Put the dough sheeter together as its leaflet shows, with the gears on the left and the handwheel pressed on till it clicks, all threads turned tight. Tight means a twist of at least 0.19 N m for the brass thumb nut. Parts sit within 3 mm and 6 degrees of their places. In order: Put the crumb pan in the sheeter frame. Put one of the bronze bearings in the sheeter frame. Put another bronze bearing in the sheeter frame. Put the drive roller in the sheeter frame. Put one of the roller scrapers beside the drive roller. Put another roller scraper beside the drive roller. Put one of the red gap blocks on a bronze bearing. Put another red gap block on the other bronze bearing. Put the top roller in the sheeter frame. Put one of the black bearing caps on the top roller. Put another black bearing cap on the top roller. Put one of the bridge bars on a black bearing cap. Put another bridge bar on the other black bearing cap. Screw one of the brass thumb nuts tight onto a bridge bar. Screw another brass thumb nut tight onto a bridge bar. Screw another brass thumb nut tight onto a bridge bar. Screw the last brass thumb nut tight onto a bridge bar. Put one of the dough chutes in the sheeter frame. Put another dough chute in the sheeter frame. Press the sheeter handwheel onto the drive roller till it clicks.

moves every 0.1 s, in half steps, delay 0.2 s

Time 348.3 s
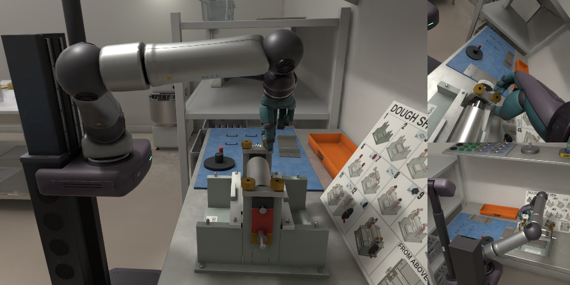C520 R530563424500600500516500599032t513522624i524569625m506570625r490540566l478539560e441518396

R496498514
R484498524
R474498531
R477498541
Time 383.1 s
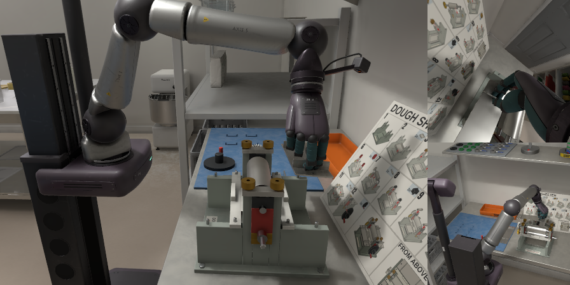C520 R546565395503597525490525404000t515538625i524553625m506553625r490542556l478542551e459495429

R492536452
R494534473
R496526487t500517494i499497499m499495498r500501500
hold
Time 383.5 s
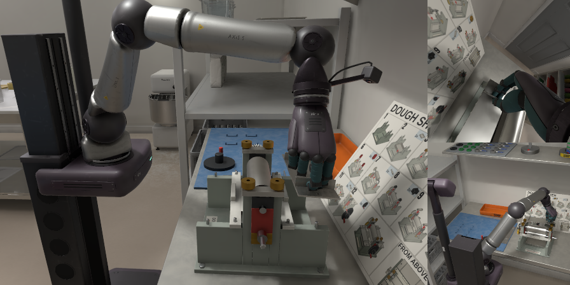C520 R544568381503596527490528404000t515538625i524553625m506553625r490542556l478542551e460499424

R498506499
hold
hold
hold
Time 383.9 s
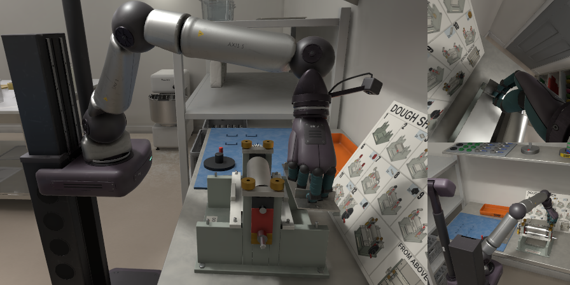C520 R544572380503596527490527404000t514538625i524553625m506554625r490543556l478542551e460500423

hold
hold
R499498502
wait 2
R499500502
R499504502502500499500
R499508502e501506489
R498508501
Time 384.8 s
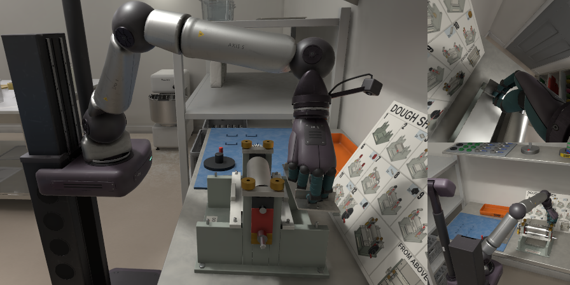C520 R544572380503596527490527404000t514538625i524553625m506554625r490543556l478542551e460500423

R498506501
R498504499502500499500
R498502501
hold
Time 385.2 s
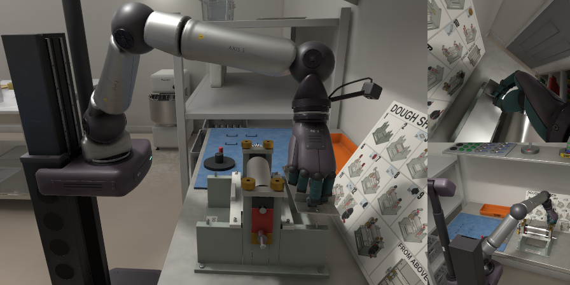C520 R544574380503596528490528405000t514538625i524553625m506554625r490543556l478542551e460500421

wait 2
R499498502499500498500
R497500503498502492500
R494504502497502490500
R494506502
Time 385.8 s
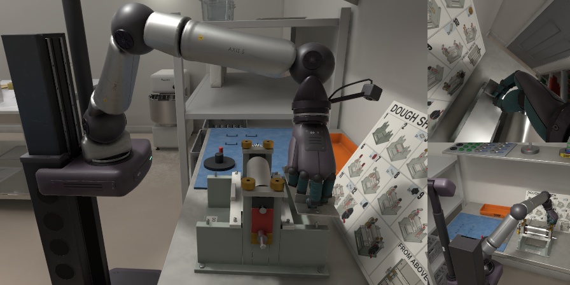C520 R544575380504596528490529405000t514538625i524553625m506554625r490543556l478542551e460500421

R496510501501500496500
R498510501
R498510501
R498510501
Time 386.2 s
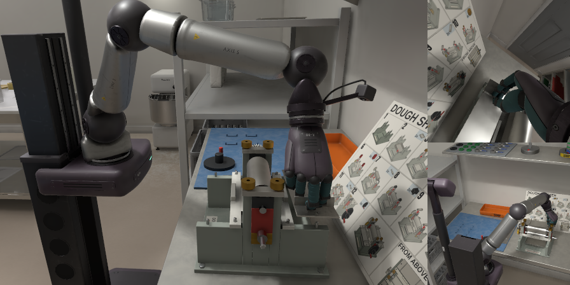C520 R544576380508596527490528404000t514539625i524553625m506554625r490543556l478542551e458499421

R498510501
R498512501
R498512501
R498512501
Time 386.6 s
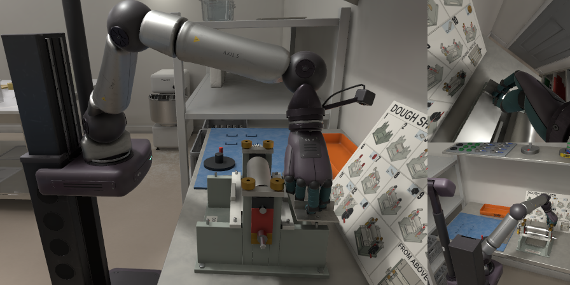C520 R544578380508596527490528404000t514539625i524553625m506554625r490543556l478542551e458499421

R499510502
R499510502
R499508502
hold
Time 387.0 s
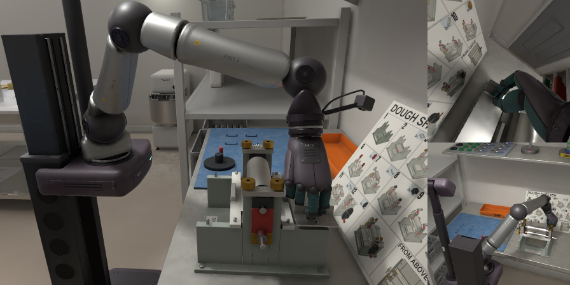C520 R544581380508596527490528404000t514539625i524553625m506554625r490543556l478542551e459500421

hold
hold
Rt501512496m500495498
Rt500504499i500499500m500498500
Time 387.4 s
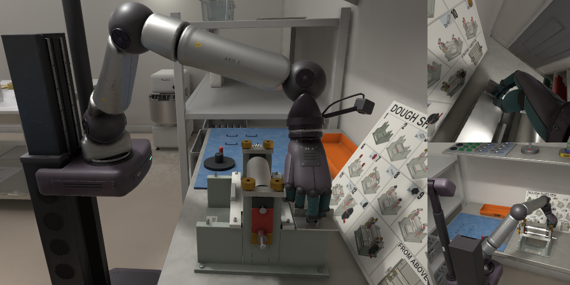C520 R544582380508596527490528404001t514538625i524554626m506555626r490543556l478542551e459500421

Rt500499500i500501500m500501500
Rt500497500i500503500m500503500
Rt500495500i500505500m500505500
Rt500493500i500508500m500507500r500498504l501498503
Rt501496500i500508500m500507500r500499503l501497504
Ri500507500m500507500r500498507l500499503
Ri500506500m501505500r500500504l500499502
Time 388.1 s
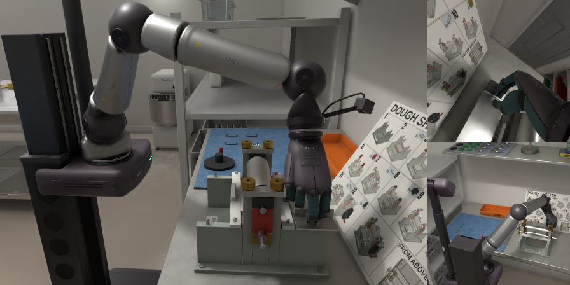C520 R544581380508596528490528405012t514532625i524559625m506560625r490542558l479541553e459500421

Rr500500504l500500502
R498498499r500500502
Rr500500502l500500502
Ri501501501m500501501r500500502
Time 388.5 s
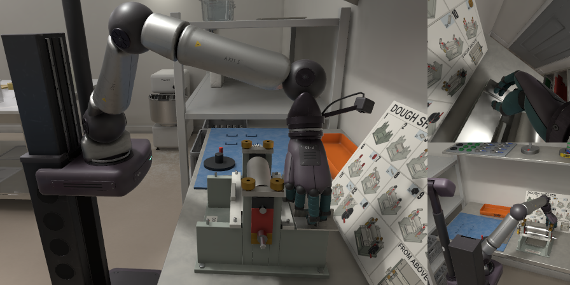C520 R544581380508596528490528405018t515532625i523564624m507565624r490541564l478540556e459500421

Rl500500502
Rm500500502r500499501
Ri500500501m500499501
Rl501500501
R497490505t500499500m500501501
R498470507498498501500
R499448517498490499500m499500500l500499501
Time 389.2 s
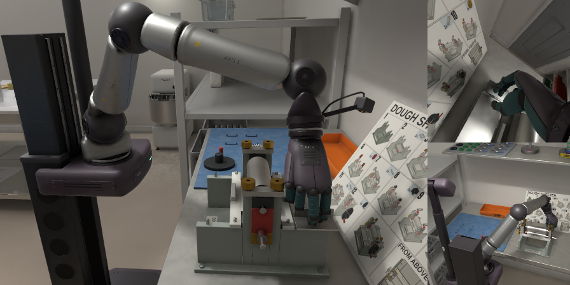C520 R544581380508596527490528405017t515532625i524563626m507563626r490540566l479540559e459500421

R502432533496480499500i500499500m500499499
R502438554496470501500e475472520
R503456570496462501500
R506478580494456502500
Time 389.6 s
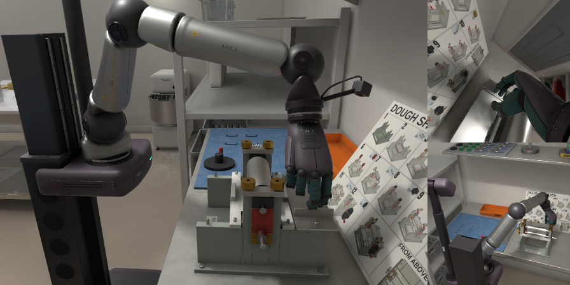C520 R544572384506596526499526404017t515531625i524563626m506563625r490540566l479539560e456496424

R505496584494452500500
R505506586494452500500
R505510584496452499500
R505512584496452499500
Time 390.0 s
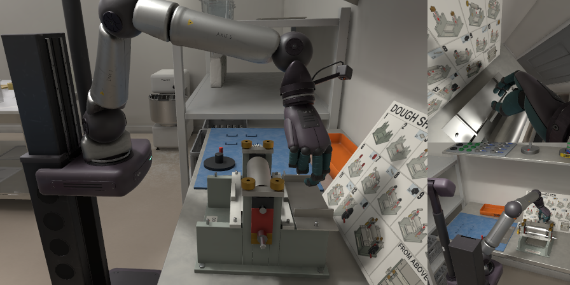C520 R545570398498597523524523406017t515531625i524563626m507563625r490540566l479539560e452491428

R505512584496452499500e483488512
R503512585493452498500e484490509
R503510585493452498500
R503512585495452497500
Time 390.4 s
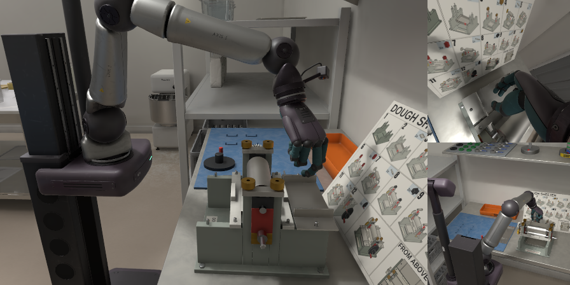C520 R546572410493598520546521414017t515531625i524563626m507563625r490540566l479539560e450489431

R505514584495452497500
R503520585497452497500
R503526585497452497500
R503532585497452497500
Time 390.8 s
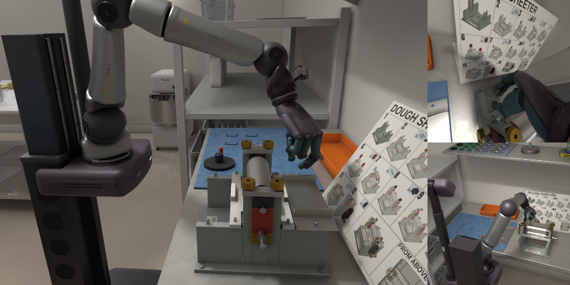C520 R547575425489599513571517432017t515531625i524563626m507563625r490540566l479539560e448487433

R503536585496452495500e509506495
R503540585496452495500e512508492
R501540585496452495500e515510489
R502540583496452495500e520512490
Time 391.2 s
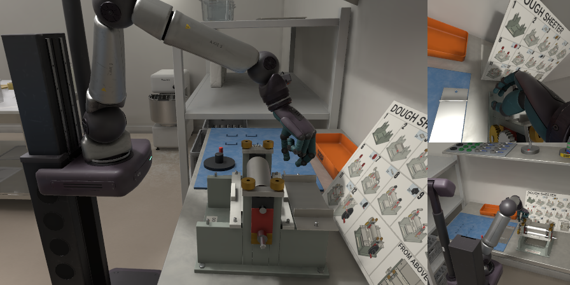C520 R548580437488599508586514451017t515531625i524563626m507563625r490540566l479539560e448488433

R502540583496452495500e522514491
R503542577498456494500e527516492
R502546566498464494500e529518491
R500544548499472496500e527516494
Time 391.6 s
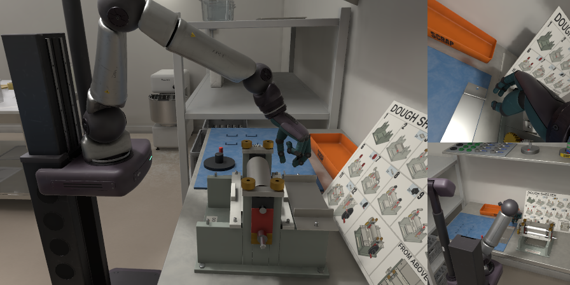C520 R549587451489599503596511476017t515531625i524563626m507563625r490540566l479539560e451489431

R499540530499482498500
R498528515
R498516507
hold
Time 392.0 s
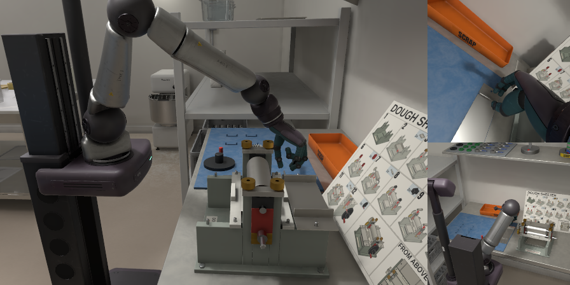C520 R549595459491600500599509492017t515531625i524563626m507563625r490540566l479539560e457493431

R498502501
hold
hold
hold
hold
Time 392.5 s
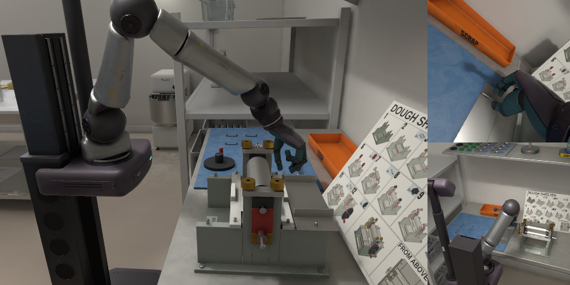C520 R549596460491600500599509492017t515531625i524563626m507563625r490540566l479539560e457493431

R499498496
hold
hold
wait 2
R498510499
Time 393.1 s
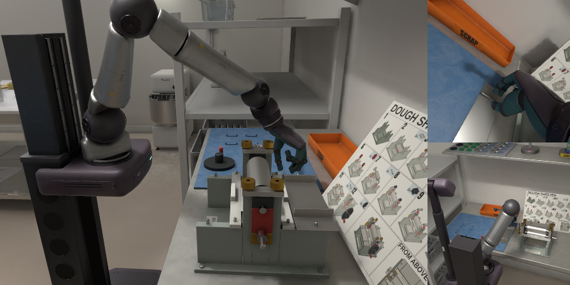C520 R549596459491600500599509492017t515531625i524563626m507563625r490540566l479539560e457493431

R497520497
R496532495
R499534496
R498532499
R498524501
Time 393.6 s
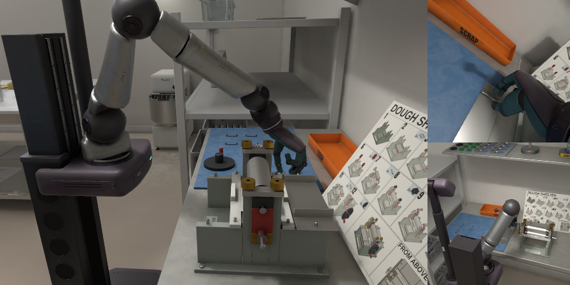C520 R549599459491600500599509492017t515531625i524563626m507563625r490540566l479539560e459494431

R498514501
hold
hold
hold
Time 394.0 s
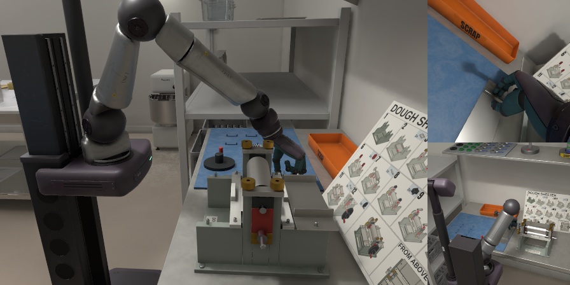C520 R549603459491600500599509492017t515531625i524563626m507563625r490540566l479539560e461494432

Rt500506500i500494500m500495500
hold
Rt500506500i500493500m500495500
Rt500506500i500493500m500495500
Rt500505500i500494500m500495500
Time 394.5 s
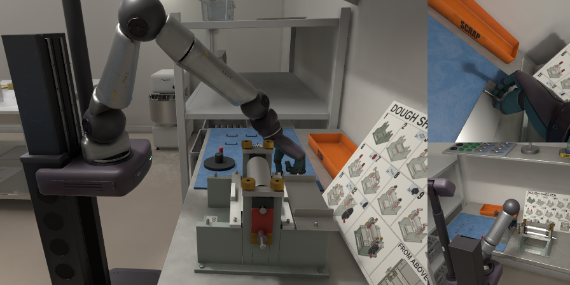C520 R549603459491600500599509492006t515536625i524557626m507558625r490540566l479539560e461494432

Rt500501499i500497499m500494500
Rt500505498i499495498m500499499
Rt501512496i498493497m499498498r500500498l500501498
Rt502519494i498494498m499496497r500500497l501500497
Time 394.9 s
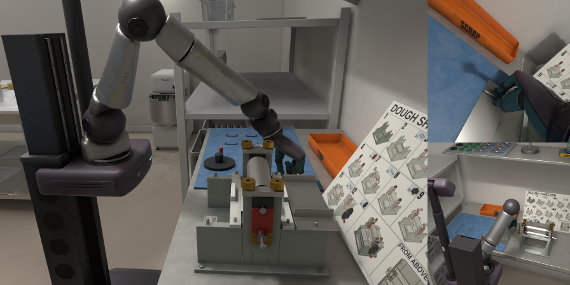C520 R549603459491600500599509492001t515537625i524552626m507554626r490540566l479539560e461494432

Rt502520493i498494497m499495497l501500497
Rm500496498r500500497l501500497
Rt502518494r500500497
R498490499r500500497l500500498
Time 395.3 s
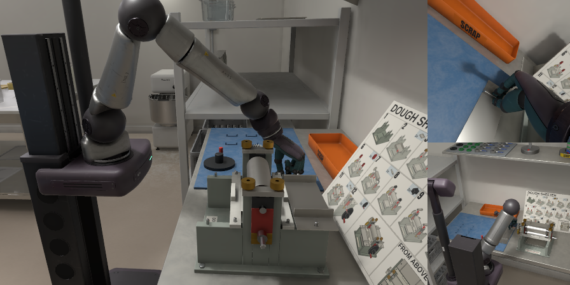C520 R549603459491600500599509492000t515538625i523551626m506552624r490540563l479539556e461494432

R498476499r500500497l500500498
R498452499e474492489
R498428499r500501497l500501498e462486486
R491406490500506500500e447478491
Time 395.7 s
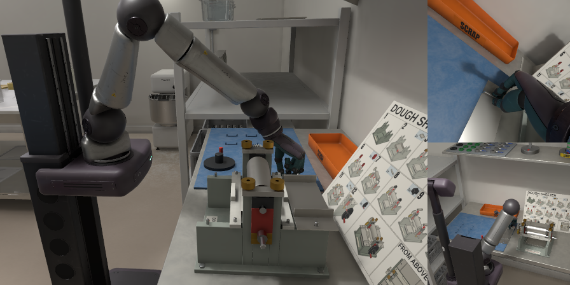C520 R549600458491600500599509492000t514538625i523551626m506553624r491540559l479539554e459494431

R480388475501514502500
R471380459501524502500i499495498r499501499l500501499
R464374450501530504500
R461372447502532506500
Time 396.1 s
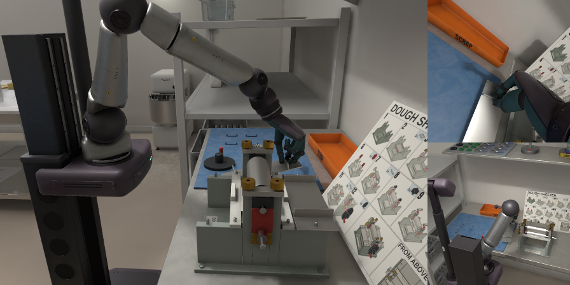C520 R547586456491600501599509487000t513537625i523550625m506553624r491541557l479540552e452490431

R461372447502532506500t504519493i499496498r500502499l500501499e423464534
R457382442502534506500e430470538
R453400435502540506500e438474542
R447424428502544506500
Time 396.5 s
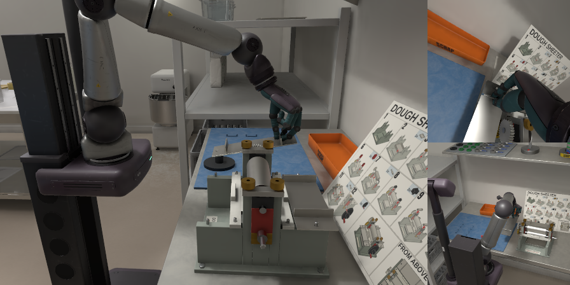C520 R540563446490599504594511467000t514537625i523550625m506553624r490543556l478542551e435482438

R445444423504546507500
R442464419504548507500
R441478418504550507500
R439488418504550505500t505519493i499497498m499494497
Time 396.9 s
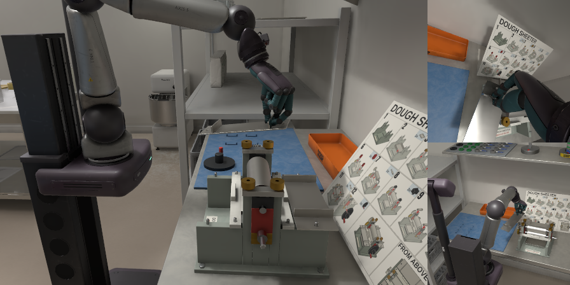C520 R533553436488599508584514447000t514537625i524550625m506553624r490543556l478542551e428479444

R439494418504550505500
R439496418504548505500
R441496418506548505500e490498507
R441496418506548505500e492498500
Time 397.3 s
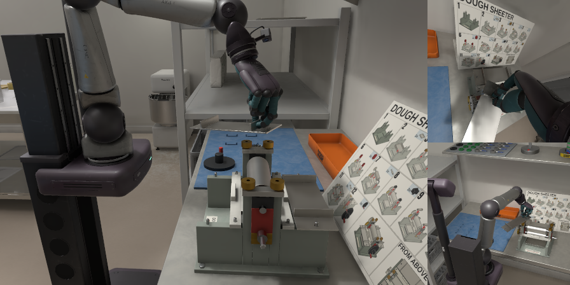C520 R523551422489598513565517426000t514537625i523550625m506553624r490543556l478542551e424477451

R441496418506548505500e493500496
R440504420505550503500e496500493
R440518420505550503500
R440536420505550503500
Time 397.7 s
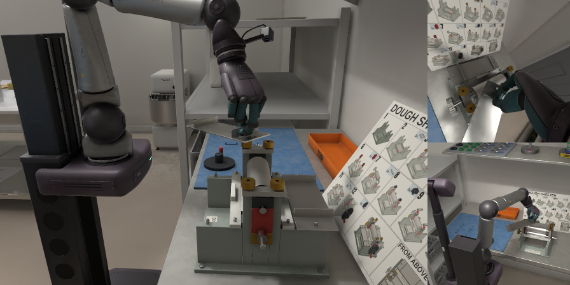C520 R512551407492598520538522410000t514537625i523550625m506553624r490543556l478542551e422476452

R439554418505548503500
R442564421507546502500
R444564427506544500500
R452560439504538501500
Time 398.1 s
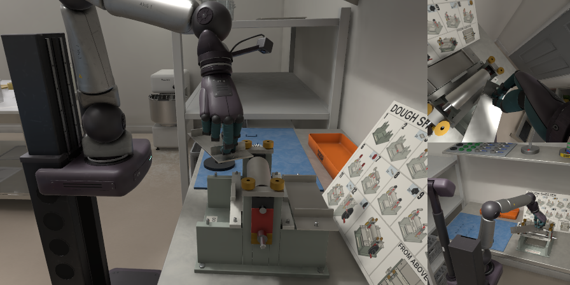C520 R503558394498597525512525404000t514537625i523550625m506553624r490543556l478542551e422477447

R462554451502530501500
R473546466502522501500
R483538478
R488526489502508499500
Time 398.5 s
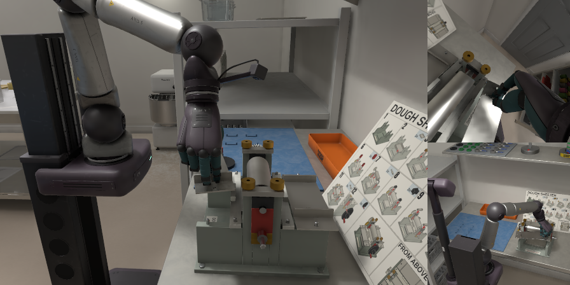C520 R496568385502596527493527404000t514537625i523550625m506553624r490543556l478542551e423479441

R495516497e498506486
hold
R498500501500500500500
hold
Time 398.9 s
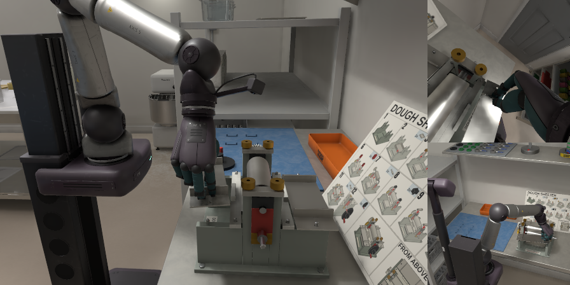C520 R495572384503596527490528404000t514537625i523550625m506553624r490543556l478542551e424480439

Rt505520493i500498499
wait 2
R498502501500506500500
R498506501498510501500
R498510501496514501500
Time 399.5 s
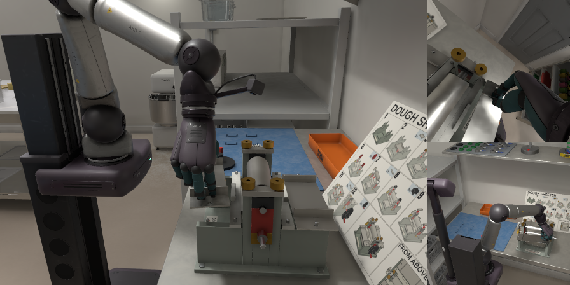C520 R495572384503596527489527404000t514537625i524550625m506553624r490543556l478542551e423480439

R498510501496516499500
R498508501496516499500
R498506499496514499500
R498504501
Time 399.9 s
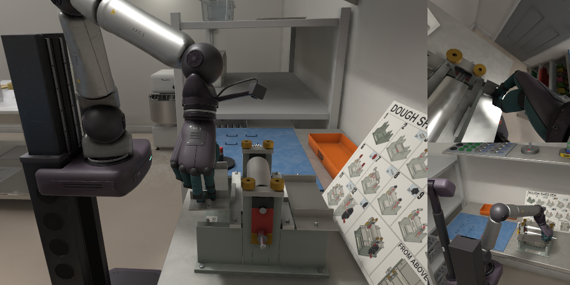C520 R495574383506597524481525405000t515537625i524550626m506553624r490543556l478542551e425480439

hold
hold
hold
hold
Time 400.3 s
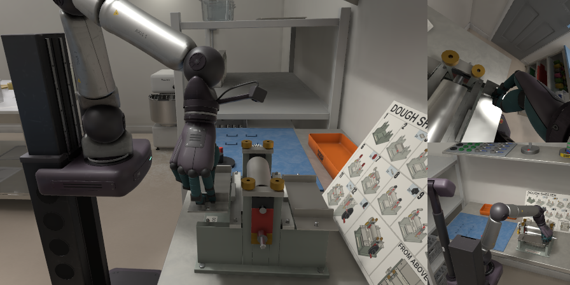C520 R495575383506597523477523405000t515537625i524550626m506553624r490543556l478542551e425480439

R498500501
R496502501500500500500
R496506501
R498508501
R498510501
R498510501
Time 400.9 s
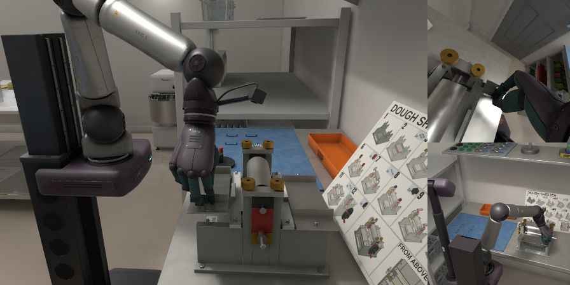C520 R495576383506597522477523405000t515537625i524550626m506553624r490543556l478542551e426480438

R499510502
R499510502
R501512502500500500500
R498512501
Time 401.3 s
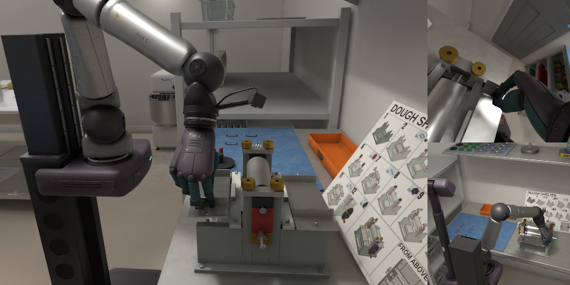C520 R495578383506597522477523405000t515537625i524550626m506553624r490543556l478542551e426481438

R498512501
R498510501
R498510501
R498510501
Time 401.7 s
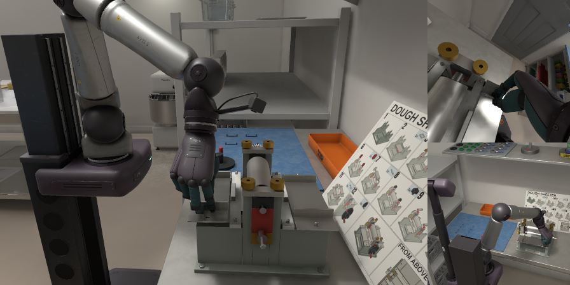C520 R495580383506597522477523405000t515538625i524550626m506553624r490543556l478542551e427481437

hold
Rt505520493
hold
hold
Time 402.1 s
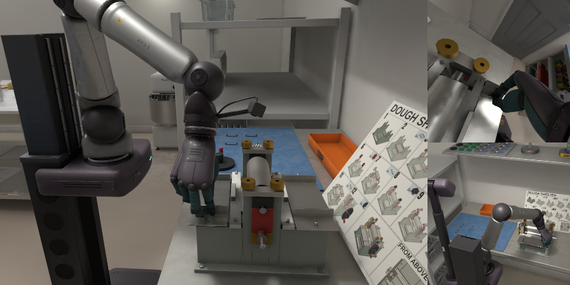C520 R495581383506597522477523405000t515538625i524551626m506553624r490543556l478542551e427481436

hold
R501500502t504515495i499498499m500495498
Rt501505499i500499500m500498499
Rt500499500i500501501m500501500
R498498501t500497500i500503501m500503500
Rt500495499i501507501m500505500
Rt501493499i500511499m500510500r500498504l500498504
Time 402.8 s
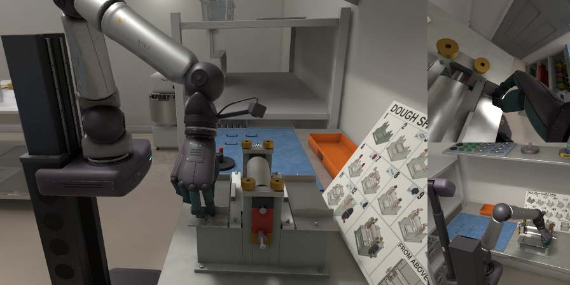C520 R495582383506597522477523405002t514536626i524552626m506555625r490543556l478542551e427481436

Rt500496499i500515499m500506501r500499504l500499503
R498500501t500499500i500517498m500502501r500498507l501498505
Rt500501500i499511498l500500503
Rr500499505l500500503
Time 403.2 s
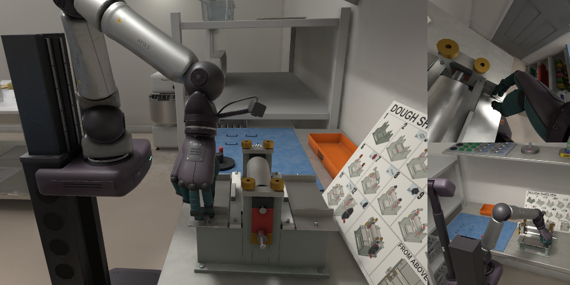C520 R495581383506597522477523405017t515530624i524562625m506563625r490542560l478541554e427481436

Rr500500502l500500502
Ri501504501r500500502
Ri501503502
Rl501500501
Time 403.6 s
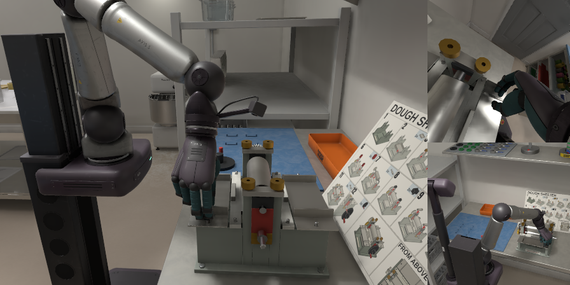C520 R495581384506597522478523405017t515531624i523566623m506562625r490540565l478540558e427481436

Ri501502503
R498500499
Ri501501502l500499501
R498488501500498500500t500488500i500515501m500512500
R497468505500496500500i500518500
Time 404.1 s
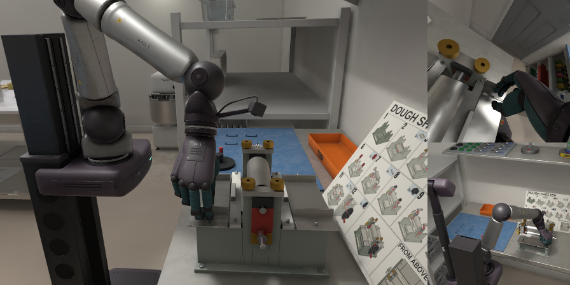C520 R495581383506597522477523405017t515531624i524564625m506562625r490540566l479540559e427481436

R498450513500488500500i500518499
R498440521502474501500i500515499e472484540
R503448537504460501500i500501500m500501500e471484542
R503460545504454501500i500493501e472486544
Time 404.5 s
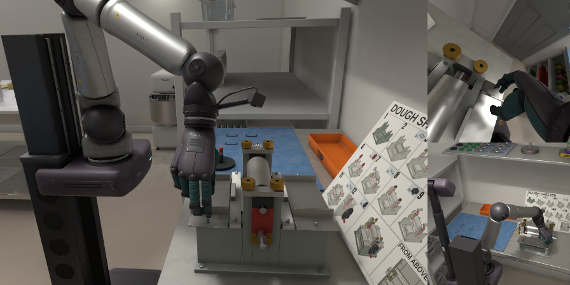C520 R495575385505597523483523404043t515520624i524583625m506574625r490540566l479539560e425480441

R504472547504452501500i500492501
R502480547504450501500i500494500
R504484547506450500500
R503484549504450501500
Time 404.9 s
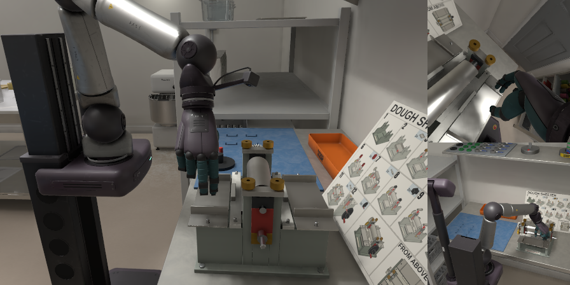C520 R495569392498597525506525403041t515519624i524576626m506574625r490540566l479539560e422478446

R504484549504450501500
R503486549504450501500
R504486549504450501500
R504486547502452501500
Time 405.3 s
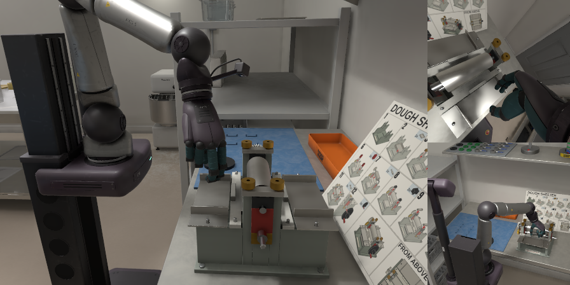C520 R496567401489596526537528411040t515519624i524574626m506574625r490540566l479539560e419476455

R504484549502452499500
R503484549502450499500
R503484549502450499500
R503484549501450502500
